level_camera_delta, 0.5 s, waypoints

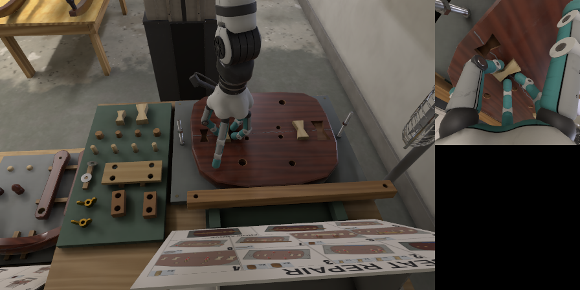R 27 531 458, -5 100 1, 100 5 7, 30, tips 0 -24 146, 108 -35 133, 13 18 146, -13 18 146, -108 -35 134. Base. Camera 1435, 0 79 61, 100 -1 0

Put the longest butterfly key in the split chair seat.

R458465518500499500502t500500500i504498496m501501501r500501502l495498495 B500500500
